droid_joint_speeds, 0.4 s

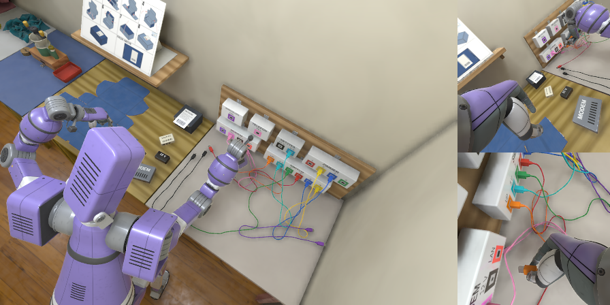R joints 73 11 17 84 -2 -112 111, 622 -355 98, 61 39 -68, -36 -63 -69, 1, tips 15 36 124, 17 58 126, 7 45 62, -10 43 56. L joints 84 59 -22 122 82 -94 15, 459 220 264, 0 -1 -100, -82 57 -1, 15, tips 15 -25 124, 15 -68 125, 6 -43 75, -10 -40 67. Torso joints 386. Base. Camera -63 -382 1251, 51 5 -86, 27 -96 10

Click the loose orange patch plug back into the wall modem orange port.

[0.02, 0.01, 0.51, -0.16, 0.47, 0.17, -0.02, 1.00, 0.004, 0.000, 0.000, 0.000, 0.000, 0.000, 0.000, 0.000, 0.000, 0.000, 0.000, 0.000, 0.00, 0.00, 0.00, 0.00, 0.00, 0.00, 0.00, 0.84, 0.000, 0.000, 0.000, 0.000, 0.000, 0.000, 0.000, 0.000, 0.000, 0.000, 0.000, 0.000, -0.001, 0.000, 0.000, 0.000]
